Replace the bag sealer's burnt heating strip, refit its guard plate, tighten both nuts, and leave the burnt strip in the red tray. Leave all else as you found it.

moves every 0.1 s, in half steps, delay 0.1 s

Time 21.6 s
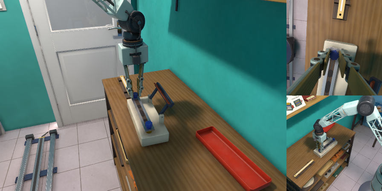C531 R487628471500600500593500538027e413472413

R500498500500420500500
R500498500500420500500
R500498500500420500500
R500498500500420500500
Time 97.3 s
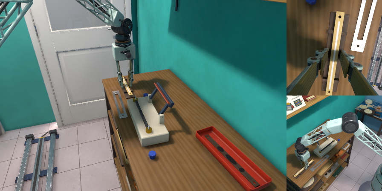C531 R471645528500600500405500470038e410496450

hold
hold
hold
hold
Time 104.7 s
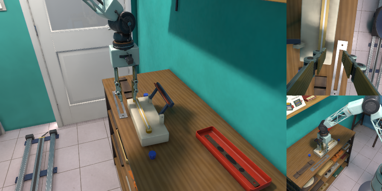C531 R477627465501600499403500474050e406467409

R452512565
R469532542
R483552522
R495556507
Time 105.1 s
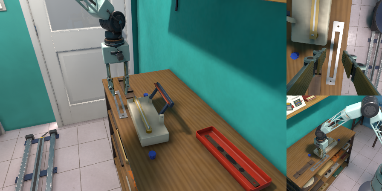C531 R466630479501600499403500474050e402468418

R500548502
R502532500
R500522500
R500508500
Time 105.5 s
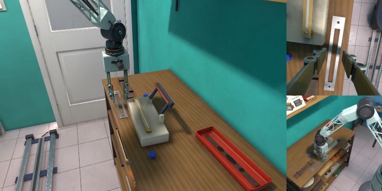C531 R466641480500600499403500474050e406473422

R500504500
hold
hold
hold
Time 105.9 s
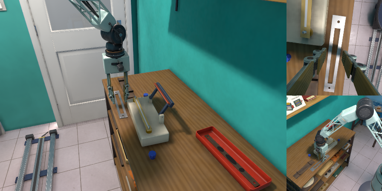C531 R465642480500600500403500474050e406473422

R500508500
R500518500
R500526500
R500524500
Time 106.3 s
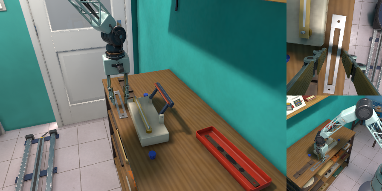C531 R465644480500600500403500474050e407474423

R500520500
R500514500
R500508500
hold
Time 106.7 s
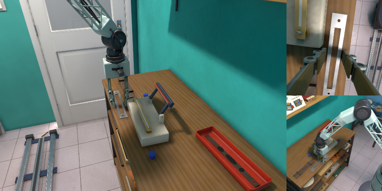C531 R465648480500600500403500474050e409476425

hold
R500500500500500500486
hold
hold
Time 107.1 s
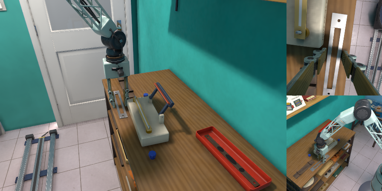C531 R465648480500600500403500474044e409476425

hold
hold
R500500500500500500494
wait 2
R500486502
R500470502
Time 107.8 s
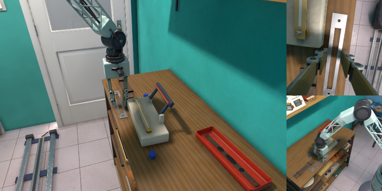C531 R465648480500600500403500474041e409476425

R500448500
R502434498
R503418494
R506418487
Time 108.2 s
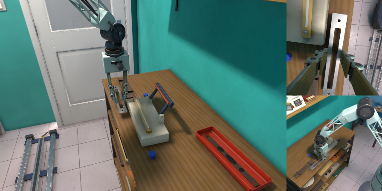C531 R466638480500600500403501474041e405471420

R518442465
R531472444
R539494430
R539500428
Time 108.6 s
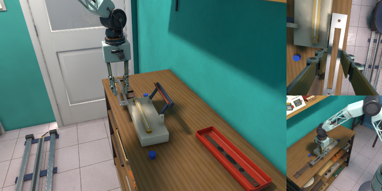C531 R469625473500600501403500474041e401466412

R539502428
R539500428
R539500428
R539500430
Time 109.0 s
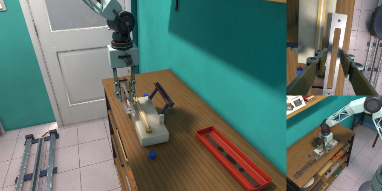C531 R478626457499600501403500474041e406464403

R538500433
R534500437
R529500446
R525500456
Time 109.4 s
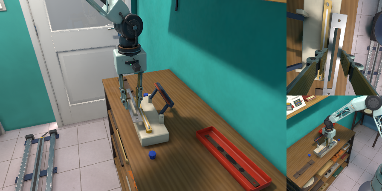C531 R486626443499600501403500474041e410464396

R516500470
R508500483
R503500492
R503500496
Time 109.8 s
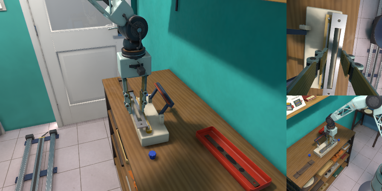C531 R490626436500600501403500474041e411464393

hold
hold
hold
R510498503
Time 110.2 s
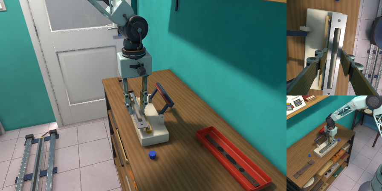C531 R490626435500600500403500474041e412464393

R521498505
R527500507
R527502507
R521504505
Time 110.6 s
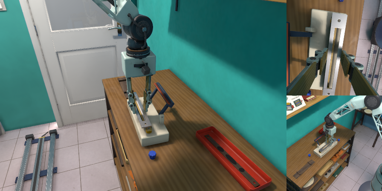C531 R494626436499600500403499474041e414466394

R513506504
R504508501
R502508500
R500506500
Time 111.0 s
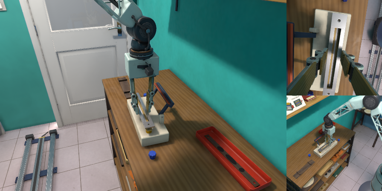C531 R497627437500600500403500474041e416467395

R500506500
R500510500
R500514500
R498514500
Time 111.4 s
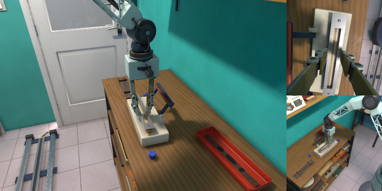C531 R497629437500600500403500474041e417468395

R500512500
R500506500
hold
hold
R500502500500500500510
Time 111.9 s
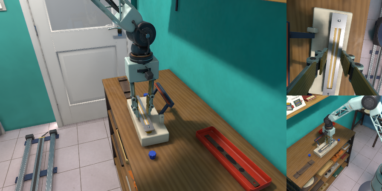C531 R497631437500600500403500474041e418469396

hold
hold
hold
hold
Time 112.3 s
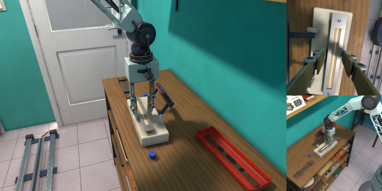C531 R497632437500600500403500474051e418469396

hold
R500488500500492500500
R500474498500484500491
R503462490500472500500
R507462475500464500500
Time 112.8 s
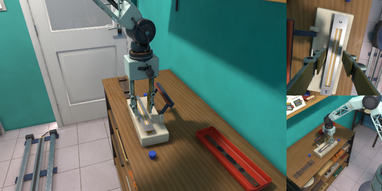C531 R497628436500600500406500466050e417468395

R511474444500460500500
R515490417500458500500
R520500403500456502500
R521500398500456500500
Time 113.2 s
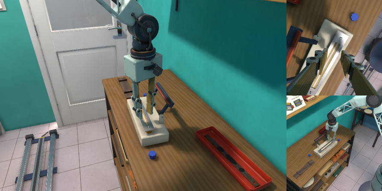C531 R500623423500600501421501438042e415464388

R521500396498456500500
R521502396496454501500
R520508405496454499500
R515516417498454498500
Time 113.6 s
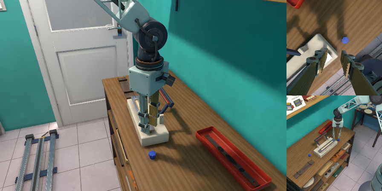C531 R504624401500600501447501415042e417463376

R511534442496456499500
R508550469496460499500
R503550490496468499500
R502540498498476498500
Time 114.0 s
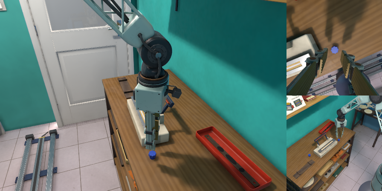C531 R506632390500600501476501403042e422465370

R500528502498484500500
R500518500498490500500
R498508500498494498500
hold
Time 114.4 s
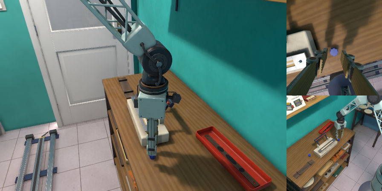C531 R506637390500600500487500401042e426468372

R500502502500500500500
R500502500
hold
hold
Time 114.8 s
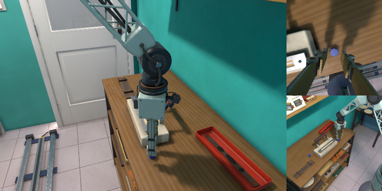C531 R506638390500600500488500401042e426468372

hold
R500512500
R500524500
R502532502
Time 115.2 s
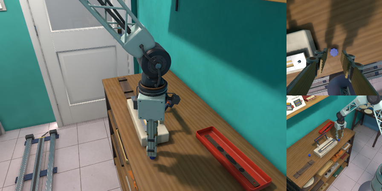C531 R506639390500600500488500401042e427469372

R500530502
R500524500
R500518500
R500510500
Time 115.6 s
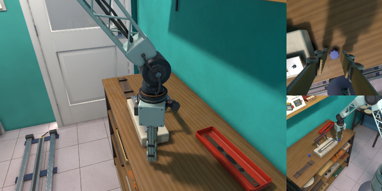C531 R506645390500600500488500401042e430472373

hold
hold
R500500500500500500460
R500500500500500500460
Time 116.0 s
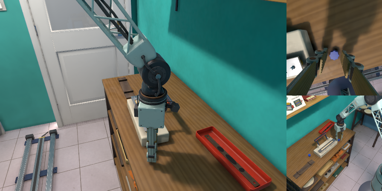C531 R506646390500600500488500401042e431472373

R500500500500500500460
R500500500500500500463
hold
hold
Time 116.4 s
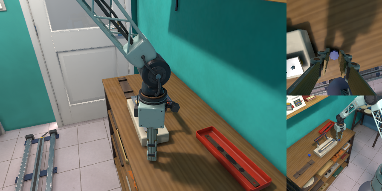C531 R506646390500600500488500401027e431472373

hold
hold
R500486500500498500500
R500470500500496500500
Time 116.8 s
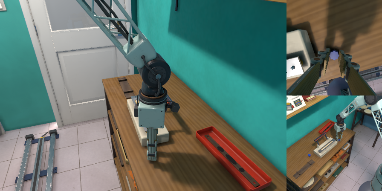C531 R506646390500600500488500401027e431472373

R500450500500492500500
R500438500500490500500
R498420502500488500500
R497416510500486500500
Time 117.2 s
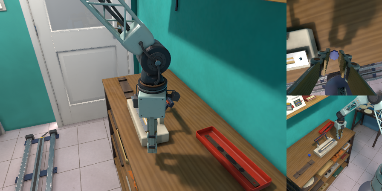C531 R506634390501600500494500400027e425468372

R491432536500482502500
R486460560500482502500
R481486571498484502500
R481498569500486502500
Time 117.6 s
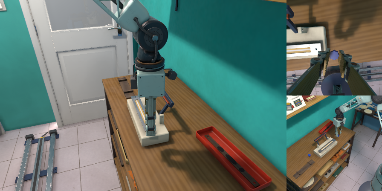C531 R504621399501600500507500400027e416462373

R485502558502490502500
R488502546504492501500
R492502529504494499500
R494502517502496500500
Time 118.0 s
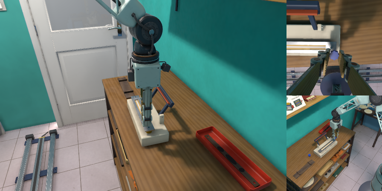C531 R501622411500600499514499401027e415462380

R497500510
hold
hold
hold
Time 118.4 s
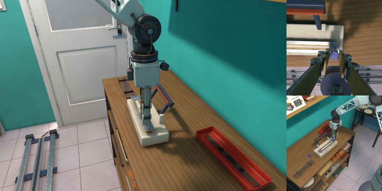C531 R500622412500600500516500401027e414462381

hold
R508506503
R517510504
R516514502
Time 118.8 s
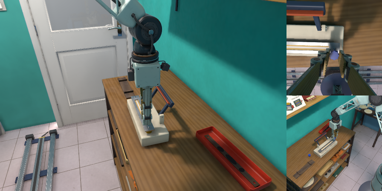C531 R501622413500600500515500401027e415463381

R510516501
R506514501
R502512502
R498512500
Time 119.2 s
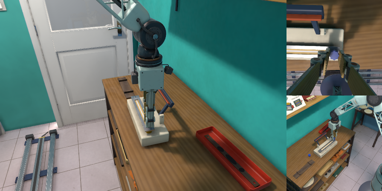C531 R504626413500600500515500401027e418465382

R498512500
R500508500
hold
hold
R500502500500528500500
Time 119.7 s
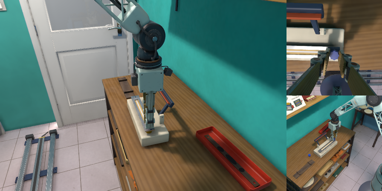C531 R503627413500600500515500401027e419466382

R500502500500560500500
R500504500500574500500
R500504500500578500500
R500504500500582500500
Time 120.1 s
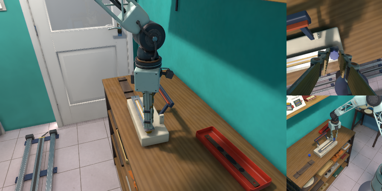C531 R503627413500600500480500402027e419466382

R500504500500582500500
R500504500500580500500
R500504500500580500500
R500504500500582500500
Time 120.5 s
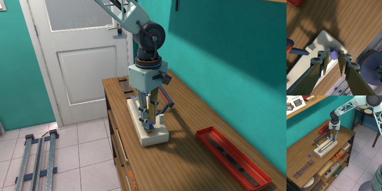C531 R503627413500600500427500431027e419466382

R500504500500580500500
R500504500500580500500
R500504500500582500500
R500504500500582500500
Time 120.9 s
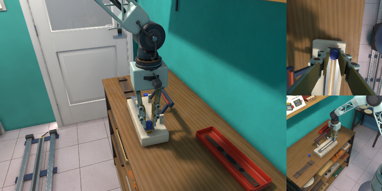C531 R503627413500600500401500485027e419466382

R500504500500580500500
R500502500500580500500
R500502500500582500500
R500504500500580500500
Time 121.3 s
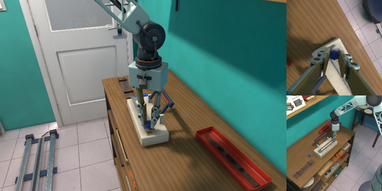C531 R503627413500600500411500545027e419466382

R500504500500580500500
R500504500500580500500
R500504500500580500500
R500504500500580500500
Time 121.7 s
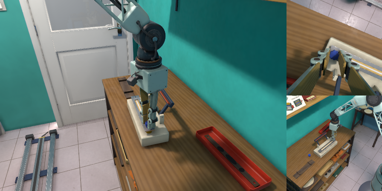C531 R503627413500600500453500588027e419466382

R500504500500580500500
R500502500500580500500
R500502500500580500500
R500504500500580500500
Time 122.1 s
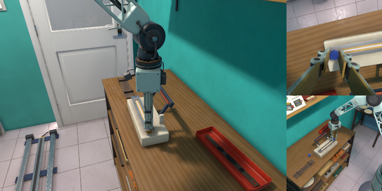C531 R503627413500600500512500599027e419466382

R500504500500580500500
R500502500500580500500
R500502500500580500500
R500502500500580500500
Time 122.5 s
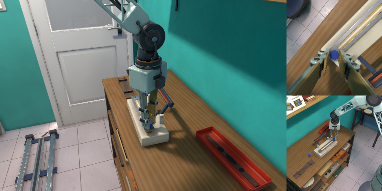C531 R503627413500600500567500574027e419466382

R500502500500580500500
R500502500500580500500
R500502500500580500500
R500502500500580500500
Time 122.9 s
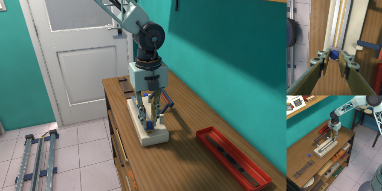C531 R503627413500600500597500522027e419466382

R500504500500580500500
R500502500500580500500
R500502500502580500500
R500502500502580500500
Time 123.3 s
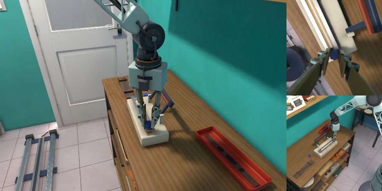C531 R503627413500600500593500462027e419466383

R500502500500578500500
R500502500500570500500
R500502500500544500500
hold
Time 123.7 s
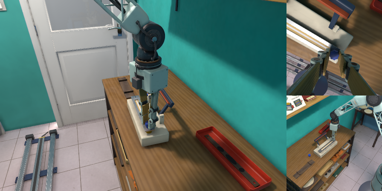C531 R503627413500600500557500418027e419466382

hold
R500502500500500500511
hold
hold
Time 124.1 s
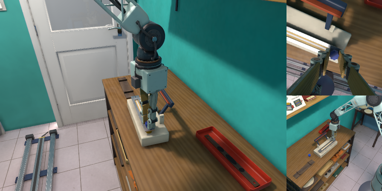C531 R503627413500600500551500414027e419466382

hold
R500500500500494500500
R500500500500472500500
R500500500500444500500
